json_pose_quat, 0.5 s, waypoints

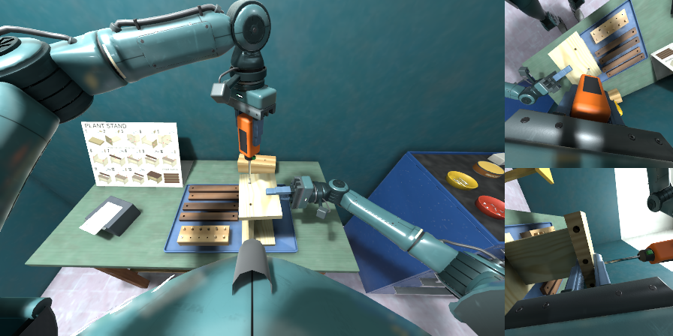R 420 -54 217, -4 100 -2, 0 2 100, 18. L 460 8 405, 0 0 -100, 70 71 0, 42. Base. Head 0 45. Camera 109 0 644, 71 0 -71, 0 -100 0
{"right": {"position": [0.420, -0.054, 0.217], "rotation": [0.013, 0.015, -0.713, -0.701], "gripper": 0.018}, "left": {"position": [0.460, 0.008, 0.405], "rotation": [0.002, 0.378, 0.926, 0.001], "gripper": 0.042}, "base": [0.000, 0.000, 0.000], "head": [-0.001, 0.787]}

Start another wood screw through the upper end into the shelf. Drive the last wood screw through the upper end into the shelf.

{"right": {"position": [0.420, -0.055, 0.212], "rotation": [0.011, 0.018, -0.721, -0.692], "gripper": 0.000}, "left": {"position": [0.461, 0.008, 0.390], "rotation": [-0.001, 0.379, 0.926, 0.001], "gripper": 0.032}}
